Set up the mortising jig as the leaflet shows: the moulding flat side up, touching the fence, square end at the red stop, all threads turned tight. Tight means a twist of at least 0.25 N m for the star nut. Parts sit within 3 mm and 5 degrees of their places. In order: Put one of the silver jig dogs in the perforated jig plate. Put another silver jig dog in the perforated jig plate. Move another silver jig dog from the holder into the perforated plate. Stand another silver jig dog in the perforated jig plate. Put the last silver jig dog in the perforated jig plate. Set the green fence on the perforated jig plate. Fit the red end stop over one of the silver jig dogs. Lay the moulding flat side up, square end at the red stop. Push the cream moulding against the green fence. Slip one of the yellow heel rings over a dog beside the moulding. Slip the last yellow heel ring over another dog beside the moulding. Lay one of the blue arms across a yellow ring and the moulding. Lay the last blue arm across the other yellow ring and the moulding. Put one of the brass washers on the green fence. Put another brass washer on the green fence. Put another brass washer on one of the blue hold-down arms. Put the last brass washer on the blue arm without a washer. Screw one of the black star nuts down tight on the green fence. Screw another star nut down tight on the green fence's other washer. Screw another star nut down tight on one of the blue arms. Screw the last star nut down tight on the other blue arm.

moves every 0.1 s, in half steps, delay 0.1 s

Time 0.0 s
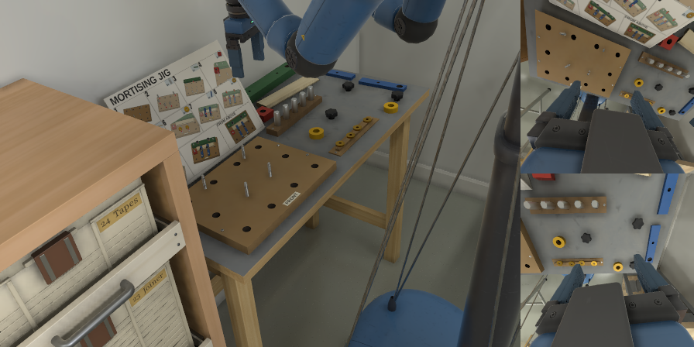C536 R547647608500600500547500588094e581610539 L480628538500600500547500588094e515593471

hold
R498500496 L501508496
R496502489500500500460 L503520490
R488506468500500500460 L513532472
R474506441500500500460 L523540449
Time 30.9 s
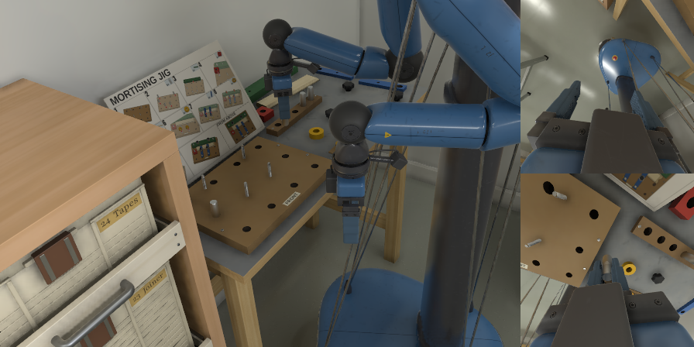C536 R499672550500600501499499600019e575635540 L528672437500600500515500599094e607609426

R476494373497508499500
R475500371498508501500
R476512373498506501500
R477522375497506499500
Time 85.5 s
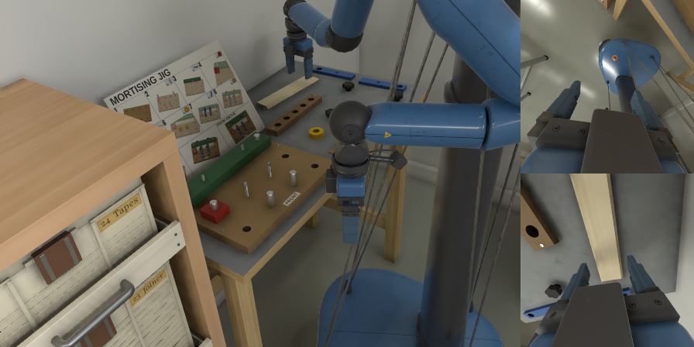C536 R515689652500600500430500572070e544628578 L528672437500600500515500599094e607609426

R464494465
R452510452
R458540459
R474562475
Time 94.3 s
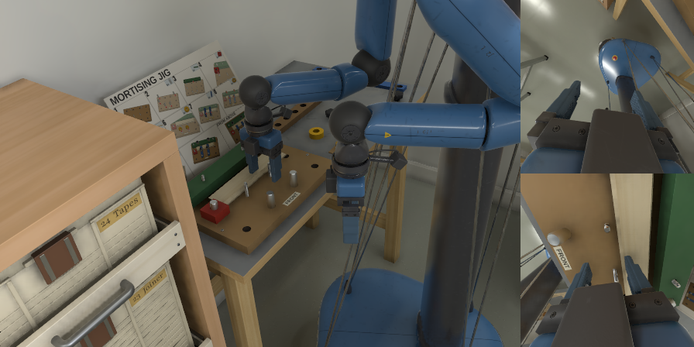C536 R485688504500600500421499562062e556637541 L528672437500600500515500599094e607609426

R506524494
R502518499
R497510502
R492504507
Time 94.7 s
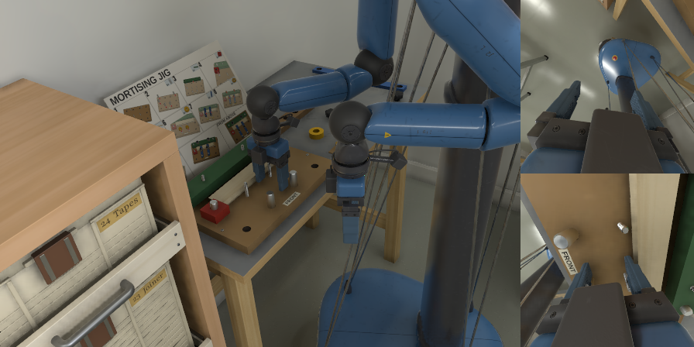C536 R487693502500600500421500562062e557637541 L528672437500600500515500599094e607609426

R489500509
R487498510
R485498511
R487500510
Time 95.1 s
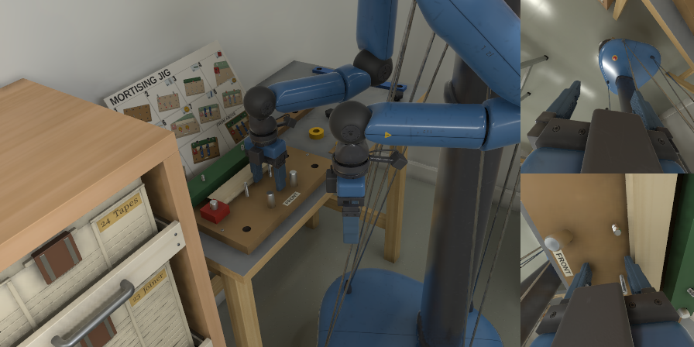C536 R485693504500600500421500562062e556637541 L528672437500600500515500599094e607609426

R491500508
R494500506
R496500505
hold
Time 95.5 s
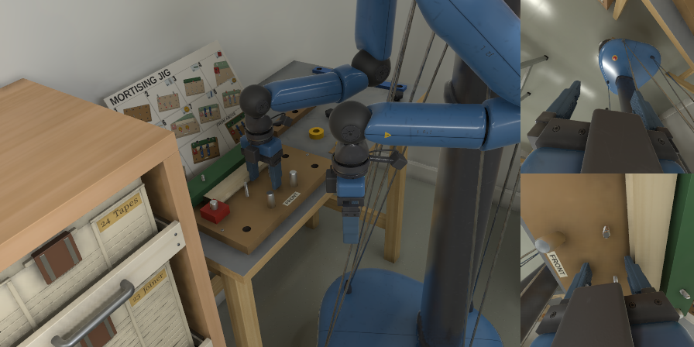C536 R483693506500600500421500562062e555637540 L528672437500600500515500599094e607609426

hold
R498500501
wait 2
R502500499
R505496497
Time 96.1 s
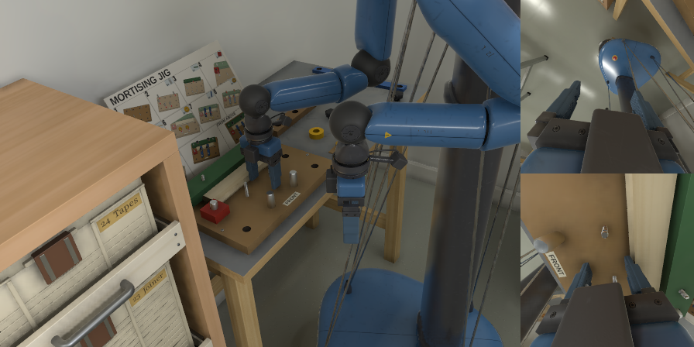C536 R483693506500600500421500562062e555637540 L528672437500600500515500599094e607609426

R505482497
R502466499500500500496
R499454505
R499450514
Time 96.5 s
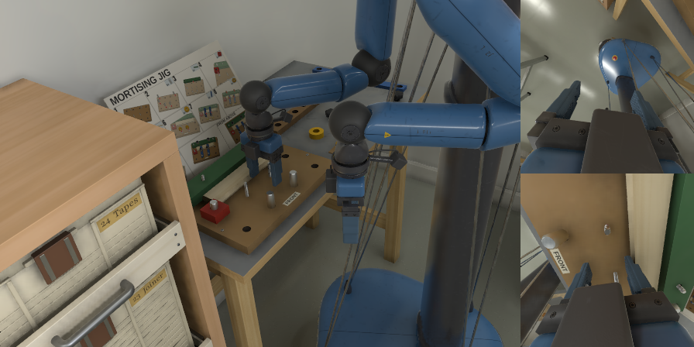C536 R484689506500600500421500562062e555637541 L528672437500600500515500599094e607609426

R497454536
R494462559
R491472581
R491480593
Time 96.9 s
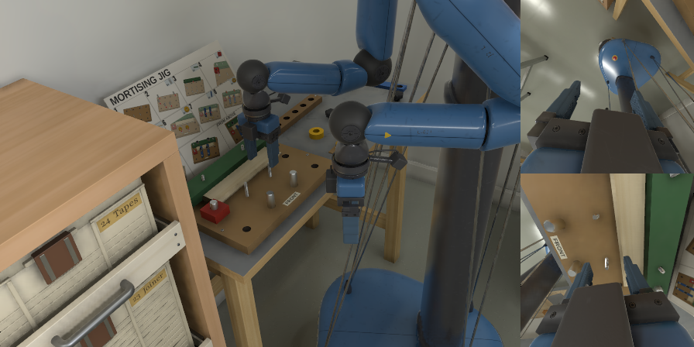C536 R483679513500600500421500562058e556637541 L528672437500600500515500599094e607609426

R492488587
R492494571
R495496544
R497498523
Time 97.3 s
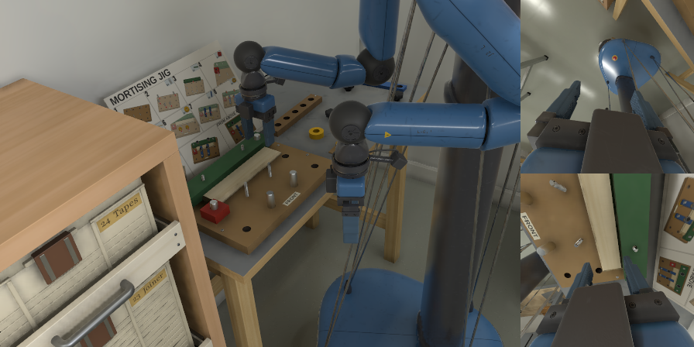C536 R481676531500600499421500562058e558637542 L528672437500600500515500599094e607609426

hold
hold
hold
B499502499
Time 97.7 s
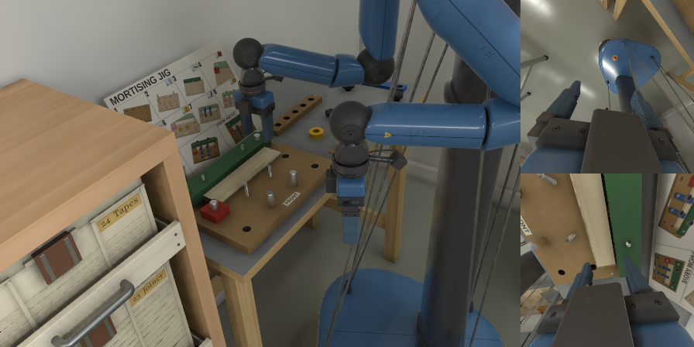C536 R481676534500600500421500562058e558637542 L528672437500600500515500599094e607609426

B495508496
B489517492
R502498496 B484526488
B480531486
